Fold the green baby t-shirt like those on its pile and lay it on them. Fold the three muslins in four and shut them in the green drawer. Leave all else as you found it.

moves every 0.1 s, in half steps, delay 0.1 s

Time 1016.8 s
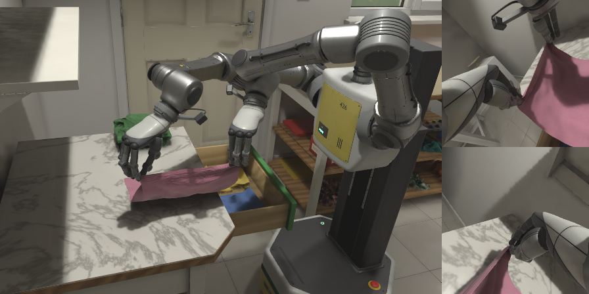C529 R461630447487598489426483435000t518545632i525559634m506563636r489557631e528593545 L520630467494599484533517593000t518453635i524442637m506446636r489449631e591544450

Rt501513495 Lt502478491
Rt501513495 L502498504t502478491
R501498508t501513495 L500498507t502478491
R497500513498500499500t501513495 L497500513498498499500t502478491
R493502522496502499500t501513495 L494500521496498499500t502478491
R490504530494502498500t501513495 L491502528494498498500t502478491
R489504537492500497500t501513495 L487504533492498497500t502478491
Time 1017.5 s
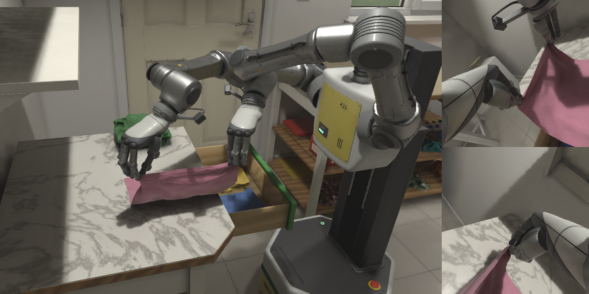C529 R460631450487598487425482436000t518545632i525559634m506563636r489557631e525590550 L519631470495598482532519593000t518453635i524442637m506446636r489449631e587544454

R488508539491500496500t501513495 L486506537492496497500t502478491
R487510540490500497500t501513495 L485508539491496498500t502478491
R487510540491500498500t501513495 L485508539491496498500t502478491
R487512540492500497500t501513495 L487512540492498497500t502478491
R485514539494498495500t501513495 L488514539492498497500t502478491
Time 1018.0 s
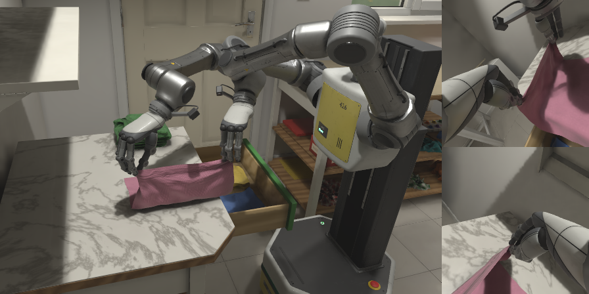C529 R457634458489597480425479437000t518545632i525559634m506563636r489557631e519587561 L515633477498597475529524592000t518453635i524443637m506446636r489449631e579545462

R485516539492498494500t501513495 L486518537492498497500t502478491
R485518539491498496500t501513495 L486520537492498497500t502478491
R487520540491498496500t501513495 L486522537492498497500t502478491e462518549
R488520539492496497500t501513495 L488522536494498498500t502478491
R488522539494496495500t501513495 L489522534494498498500t502478491
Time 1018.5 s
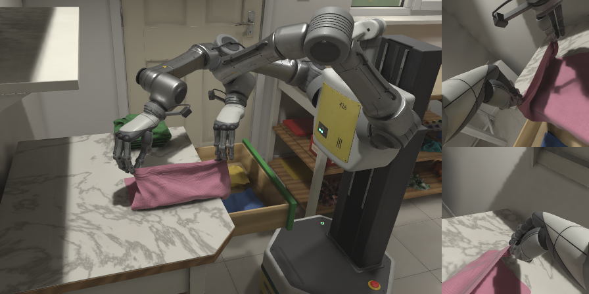C529 R453639467494596473425478437000t518545632i525559634m506563636r489557631e513589573 L511638486501595469528530591000t518453635i524443637m506446635r489449631e570549474

R488522536492498494500t501513495 L489522534495498496500t502478491
R488520536492498494500t501513495 L489522534494498495500t502478491m500507497
R489520534491498496500t501513495 L489520534492498497500t502478491
R490520536491500496500t501513495e485524536 L490520533492500497500t502478491
R490520536491500496500t501513495 L491522531492500497500t503478491
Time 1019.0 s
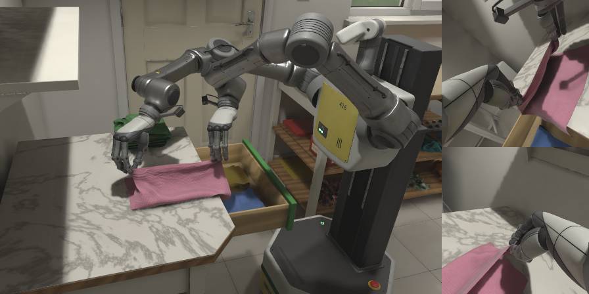C529 R449645476499594466425477438000t518545632i525559634m506563636r489557631e507595586 L508645496505593463528535590000t518453635i524443637m507446635r489449631e561555488

R492518534491500496500t501513495 L493522530492500497500t503478491
R490520533491500496500t501513495 L491520528492500497500t503478491
R490518530492500494500t501513495 L492520527492500497500t503478491
R492518527492498494500t501513495 L493520525492500497500t503478491
R495516524492498497500t501513495 L494518521494500498500t503477491
